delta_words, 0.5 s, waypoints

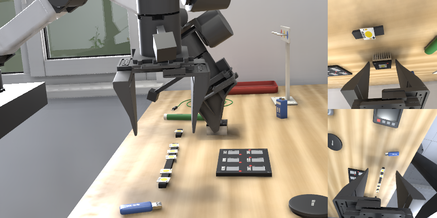R -9 145 567, -1 99 14, -100 -1 2, 75. L 98 240 930, 49 86 -10, 19 0 98, 70. Camera 262, -1 21 98, 100 7 0

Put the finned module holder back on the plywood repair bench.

R right 0 close 1 L left 9 up 22 away 3 tipleft 1
